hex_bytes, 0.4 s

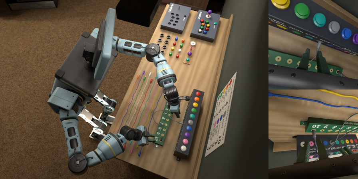R 111 1308 383, 75 66 4, -9 4 99, 20. L 280 1289 536, 33 90 -30, -25 -22 -94, 20. Base. Camera 1396, -1 87 49, 100 1 0

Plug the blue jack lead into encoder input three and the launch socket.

8607726ED73FA76550D0475B5C46C3A188F1551D1B800800800
